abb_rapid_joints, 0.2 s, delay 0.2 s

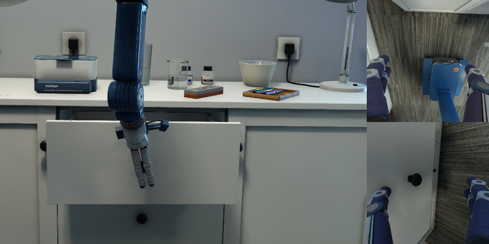R joints 84 13 103 2 58 164, 459 -329 698, 58 -18 -79, -81 -11 -57, 126, tips 0 -75 146, 12 74 147, -12 74 147. L joints 110 0 89 0 -20 90, 546 225 818, 0 0 -100, 0 -100 0, 126, tips 0 75 145, 12 -74 147, -12 -74 147. Torso joints 802. Camera -1021 -321 1106, 98 -7 -20, -7 -100 3
T_ROB_R: MoveAbsJ [83.6,12.6,102.6,1.8,57.5,163.5], vmax, fine, tool0;
T_ROB_R: g_MoveTo 126.1;
T_ROB_R: Set_thumb [0.0,-74.9,145.6];
T_ROB_R: Set_index [11.5,73.7,146.7];
T_ROB_R: Set_middle [-11.5,73.7,146.7];
T_ROB_L: MoveAbsJ [110.2,0.0,88.9,0.0,-20.4,90.0], vmax, fine, tool0;
T_ROB_L: g_MoveTo 126.1;
T_ROB_L: Set_thumb [0.0,75.2,145.4];
T_ROB_L: Set_index [11.5,-74.1,146.5];
T_ROB_L: Set_middle [-11.5,-74.1,146.5];
Set_torso [802.4];

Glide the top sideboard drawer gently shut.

T_ROB_R: MoveAbsJ [83.9,12.4,101.2,1.9,56.3,163.0], vmax, fine, tool0;
T_ROB_R: Set_index [11.5,73.6,146.8];
T_ROB_R: Set_middle [-11.5,73.6,146.8];
